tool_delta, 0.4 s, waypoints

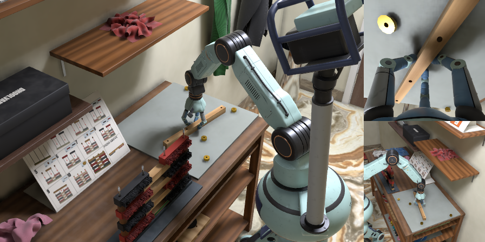R 50 1254 1593, -1 100 0, -70 -1 71, 30, tips 0 -26 146, 18 12 145, -18 12 145. Base. Camera 1289, 0 61 79, 100 1 0

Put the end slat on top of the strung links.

R501499484500500500485t500508497i499494499m501493499 B500500500
